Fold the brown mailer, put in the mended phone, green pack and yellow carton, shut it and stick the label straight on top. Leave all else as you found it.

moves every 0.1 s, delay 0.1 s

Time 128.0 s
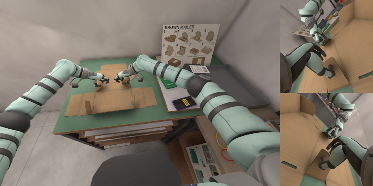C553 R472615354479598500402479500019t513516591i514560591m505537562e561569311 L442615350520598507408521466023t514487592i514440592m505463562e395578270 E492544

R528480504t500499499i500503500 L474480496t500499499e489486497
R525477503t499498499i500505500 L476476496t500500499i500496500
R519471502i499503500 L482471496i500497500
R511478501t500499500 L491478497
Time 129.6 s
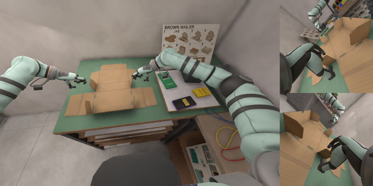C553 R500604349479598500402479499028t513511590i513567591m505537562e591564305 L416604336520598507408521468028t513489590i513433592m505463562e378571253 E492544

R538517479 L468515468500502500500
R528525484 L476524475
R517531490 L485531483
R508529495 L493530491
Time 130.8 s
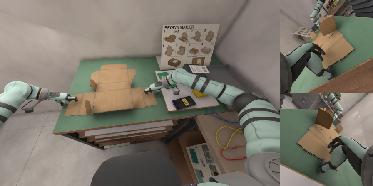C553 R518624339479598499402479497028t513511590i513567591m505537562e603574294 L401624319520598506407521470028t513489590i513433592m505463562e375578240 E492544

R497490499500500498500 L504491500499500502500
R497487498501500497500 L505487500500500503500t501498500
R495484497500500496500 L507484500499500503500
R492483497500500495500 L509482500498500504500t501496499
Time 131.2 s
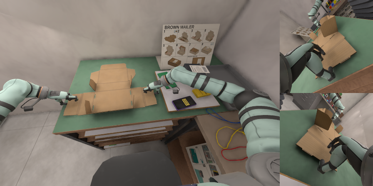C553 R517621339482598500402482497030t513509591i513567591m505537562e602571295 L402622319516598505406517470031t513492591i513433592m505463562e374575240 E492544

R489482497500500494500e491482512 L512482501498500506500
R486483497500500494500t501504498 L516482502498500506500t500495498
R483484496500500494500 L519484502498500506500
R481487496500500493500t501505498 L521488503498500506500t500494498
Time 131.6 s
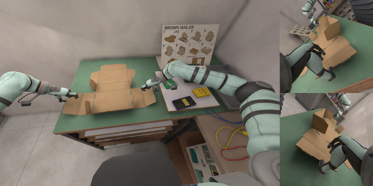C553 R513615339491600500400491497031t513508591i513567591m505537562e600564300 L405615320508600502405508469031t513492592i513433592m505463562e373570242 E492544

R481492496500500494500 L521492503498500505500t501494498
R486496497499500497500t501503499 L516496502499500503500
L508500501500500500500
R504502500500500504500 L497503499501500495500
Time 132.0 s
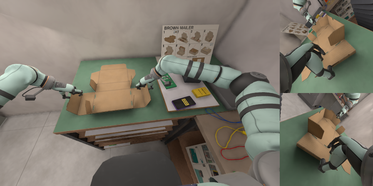C553 R507610338500600500400500497026t512513590i513567591m505537562e593559305 L412610321499600500405499469026t513487590i513433592m505463562e373567246 E492544

R515505501500500508500t501500500 L486506497502500492500
R524509503500500511500 L477509496503500490500t500501500
R528511503500500511500t501499500 L475511495503500489500
R520505502500500507500t500498500 L484505496502500493500t500503501
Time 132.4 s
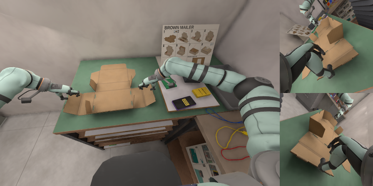C553 R512612338490600500401490497026t513513590i513567591m505537562e599563300 L406612320509600503405509469025t514486589i513433592m505463562e372569242 E492544

L495500497
R501499498t499498500
L500499499
hold
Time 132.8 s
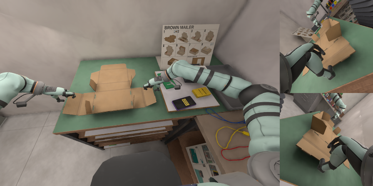C553 R517614339484599500401484497028t513512590i513567591m505537562e603566297 L402614319515599505406516470028t513488590i513433592m505463562e372571240 E492544

hold
R492493499500500499500 L500502499500500499500
R483486500500501498500 L498506499501500498500
R473479500500501497500 L495512499501500496500
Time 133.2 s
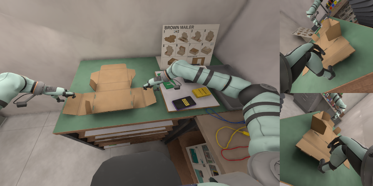C553 R516614339485599500401485497028t513511590i513567591m505537562e602565298 L402614319515599504406516470028t513488590i513433592m505463562e372571240 E492544

R464475500500502496500 L494515499502500495500
R459480499500502495500 L495512500502500496500
R456488498500502496500 L497509500501500497500
R456498496500502496500e461493518 L501505499
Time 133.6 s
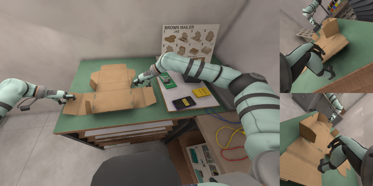C553 R501604339491600500400491499028t513511590i513567591m505537562e591559306 L400620319522597507407523470028t513488590i513433592m505463562e374576240 E492544

R457507495500502496500 L506501499
R459514495501502496500 L507500500
R463520496501502496500 L507500500
R474529497 L507500500
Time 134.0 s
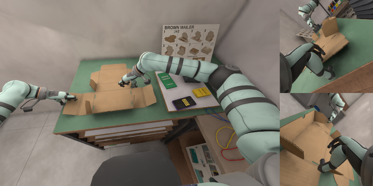C553 R482607337498600500400498502028t513511590i513567591m505537562e574558312 L401623319523597507408524470028t513488590i513433592m505463562e375577240 E492544

R487535497 L506500500
R496532498 L507500500
R501525499 L507499500
R502516499 L505499500
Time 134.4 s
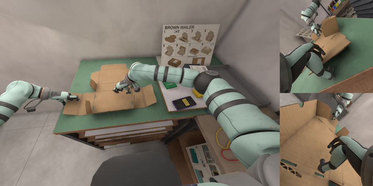C553 R474621336500600500400500503028t513511590i513567591m505537562e565566312 L404623320523597507408524470028t513488590i513433592m505463562e376578240 E492544

R501509499 L503497499
L506488499
Ri500501500 L511480501
R501504499t501500500 L512476502
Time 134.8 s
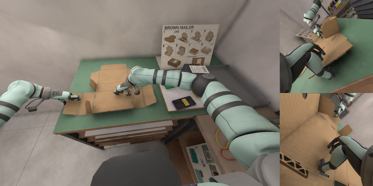C553 R474625336500600500400500503028t512511590i513567591m505537562e564569311 L406622320523597507408524470028t513488590i513433592m505463562e375578241 E492544

Ri500501501 L512475502
L516472503t499500500
L521469503
L527469504t499500500
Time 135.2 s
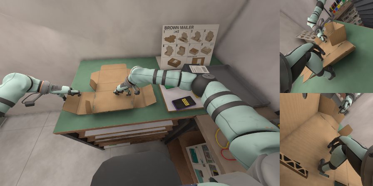C553 R474625337500600500400500503028t513511590i513567591m505537562e564569311 L411611321523597507408524470028t514489591i513433592m505463562e374574242 E492544

L533471505t499500500
L538477506e504492516
Ri499502501 L542484506
L543491506
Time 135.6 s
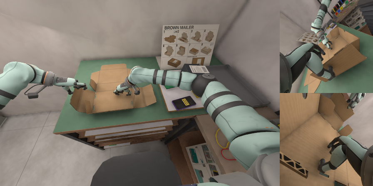C553 R474625337500600500400500503028t513511590i513567591m505537562e564569311 L425600324523597507408524470029t513489591i513433592m505463562e374569247 E492544

L543499506
Rt501499501 L538505506
L531509505
L519508503
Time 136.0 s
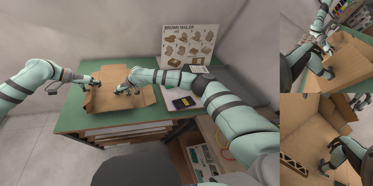C553 R473625337500600500400500503028t513511590i513567591m505537562e564569311 L443599327523597507408524470029t512489591i513433592m505463562e379571255 E492544

hold
Ri499502501 L488493498t501500500
L470484495t501500499
L460483493
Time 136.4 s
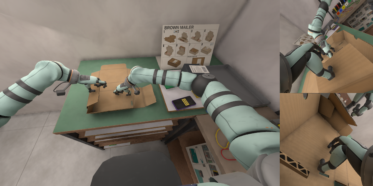C553 R473625336500600500400500503028t513511591i513567591m505537562e563569311 L445599327523597507408524470028t513489591i513433592m505463562e380572256 E492544

L456485493
L457485493
Rt500499500i499502502 L463484494
L477485496t500501500
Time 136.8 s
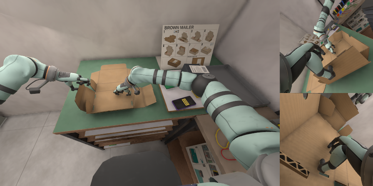C553 R474625337500600500400500503028t513511591i513567591m505537562e564569311 L427593324523597507408524470028t514488590i513433592m505463562e374566248 E492544

L490487498
Rt501500500 L497492500
Ri499503501
hold
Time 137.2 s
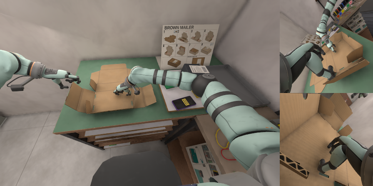C553 R473625337499600500400499503028t513511591i513567591m505537562e564569311 L421588323523597507408524470029t514489590i513433592m505463562e372563246 E492544

Ri499503501
Ri499503501
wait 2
Ri499504501 L501500501
Rt502499500
L500499500
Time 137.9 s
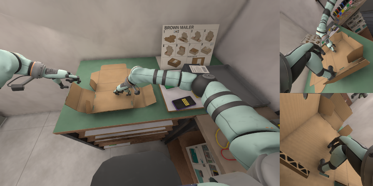C553 R474625336500600500400499503028t513511590i513567591m505537562e564569311 L421588323523597507408524470029t514489590i513433592m505463562e372563246 E492544

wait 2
Lt500500501i500499502m500500501
Ri499503502 Lt500503507i500494508m499500510
Lt502510512i502487512m499492527
Lt498517511i503484510m498468539
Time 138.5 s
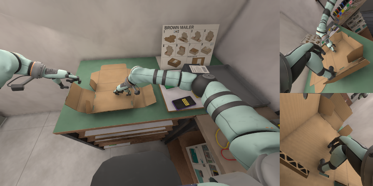C553 R474625336500600500400500503029t513511590i513568591m505537562e564569311 L421588323523597507408524470033t514491595i513428598m505464569e372563246 E492544

Lt499517506i504488505m499450531
Lt501511501i503495501m499457514
Lt500504500i502497500m500477502
Lt499502500m500491499
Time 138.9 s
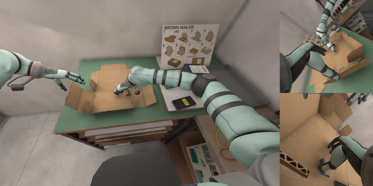C553 R473625336499600500400499503029t513511590i513568591m505537562e564569311 L421588323523597507408524470081t514509604i517413605m503416606e372563246 E492544

hold
R501500498 L503495501500499501500t499495501i500505501m500504500
R501490498500500501500 L509487502499499503500t500490501i500511501m500511500
R503476499500499503500 L519487505498499505500t500485501i500510500m500511500
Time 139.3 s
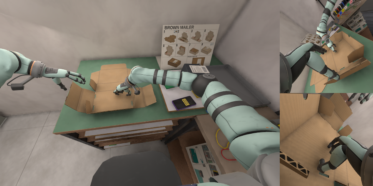C553 R474625336499600500400499503030t514511591i513569592m505537562e564569311 L421587324522597507408523469080t513507604i518416606m503414606e372562246 E492544

R510461500500499505500t499500500i500499499 L532499509498498507500t500488501i500507499m500511500
R520458502500499506500i501497498 L539514510498497508500t500496500i500505499m500504500
R533466505500498505500e532486496 L536527509498497507500t500497500m500505500
R542477506499498505500e537492492 L529536506498498507500t500497500i500501500m500501500
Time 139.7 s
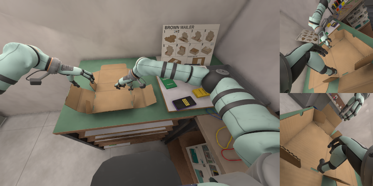C553 R479610337492600500400492502029t514511591i513568592m505537562e572563311 L434590328511599503407512466057t513495605i518427605m503425606e376561254 E492544

R545485505499498506500 L522541504498498508500t500488499i500505500m500504499
R547495503500498506500 L517543503498498506500t500501500i500501500m500501500
R548505501500498506500 L511543501t500502500m500501500
R547513499499498506500 L505540499
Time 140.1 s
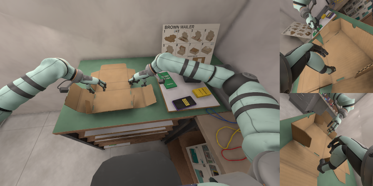C553 R499605339483599500401483499029t513511591i513568591m505537562e589562306 L443609330502600500407502463049t513490605i518430605m503428605e382569261 E492544

R544518498500498506500 L502532499
R538525498500499504500 L500522499
R527535499 L500514499
R511534499 L500507499
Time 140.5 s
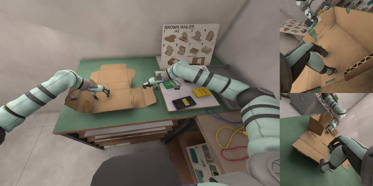C553 R516615340476597499403476497029t513511591i513568591m505537562e603569296 L443621330502600500407502463052t513493605i518429605m503428605e384577260 E492544

R491521498500500500500
R480504497
R481488497e492492509
R485478498
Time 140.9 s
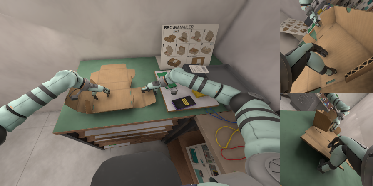C553 R513622339475597499403475497029t513511591i513568591m505537562e600575295 L443621331501600500407501463053t512494604i518429605m504428605e384577261 E492544

R488476498 Lt501498500
R487474497
R483470497t500501500
R476469497
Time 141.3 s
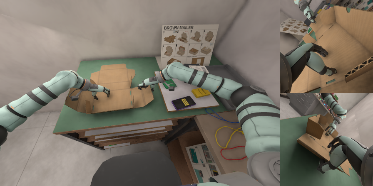C553 R507612338476597499403476497029t513510591i513568591m505537562e599569299 L443622331501600500407501463053t513494604i518429605m504428605e385577261 E492544

R470469496
R465473494t499501499
R460479493 Lt501497501
R457486493
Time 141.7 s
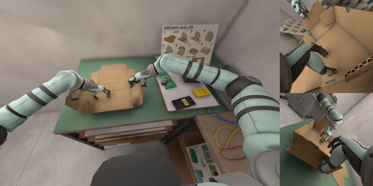C553 R494600336476597499403476497029t513511591i513568591m505537562e592563305 L443622331501600500407501463053t513494604i518429605m504428605e385577261 E492544

R456494493
R459501494e467499512 Lm499501500
R464507494e471502509
R473509495
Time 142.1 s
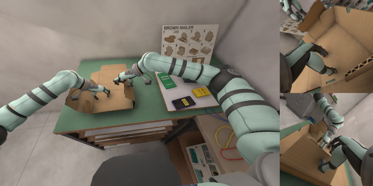C553 R476598333476597499403476497028t512512590i513568591m505537562e578561311 L443622331501600500407501463052t513493605i518429605m503428605e385577261 E492544

R485507497
R501499500t501499500
R520488503
R535483506 Lm501501501
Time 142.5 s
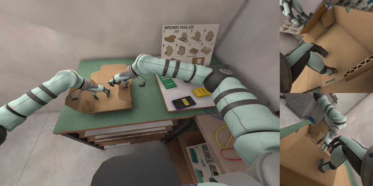C553 R472599332476597499403476497028t512512590i513568591m505537562e573562312 L443621331501600500407501463052t513493605i518429605m503428605e385577261 E492544

R543485507
R545486507 Lt500498500
R543485506 L499506498500500499500
R534485504
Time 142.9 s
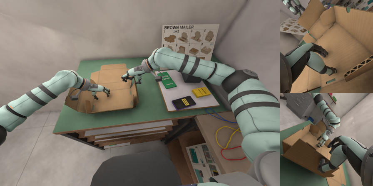C553 R490593335475597500403475497028t513511590i513568591m505537562e587559308 L443621331501600500407501463052t513493605i518429605m503429605e385577261 E492544

R519485502
R506489501 Lm501500500
hold
hold
